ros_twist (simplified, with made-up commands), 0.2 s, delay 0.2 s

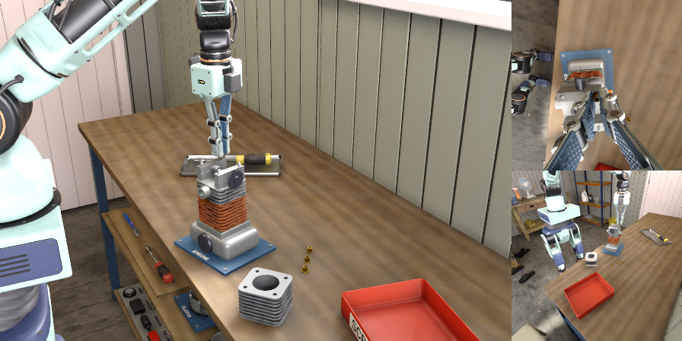R 444 262 230, 0 0 -100, 85 52 0, 9. Base. Camera 97 -823 680, 33 85 -41, 93 -38 -3

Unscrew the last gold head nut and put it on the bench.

twist: {linear: {x: -0.002, y: -0.002, z: 0.006}, angular: {x: 0.01, y: -0.01, z: 2.01}}
gripper: {position: 0.000}
cmd_vel: {linear: {x: 0.000, y: 0.000}, angular: {z: 0.00}}
